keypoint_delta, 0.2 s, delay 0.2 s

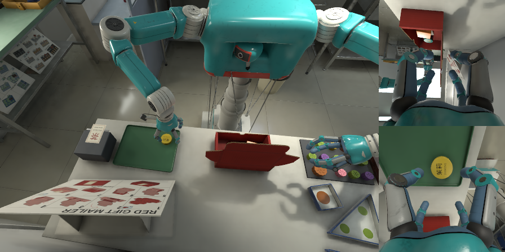R -105 655 372, 0 100 1, 79 -1 61, 86, tips 0 -49 123, 50 0 123, 0 50 123, -49 0 123. L 371 545 218, -74 67 8, 43 57 -70, 46, tips 0 29 123, 29 0 123, 0 -30 123, -29 0 123. Base. Camera 732, -3 85 52, 100 4 0

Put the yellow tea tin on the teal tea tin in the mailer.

R476519502499499500499500500t500500500i500500500m500500500 L500500500499498503503503497t500500500i500500500m500500500r500500500 B500500500
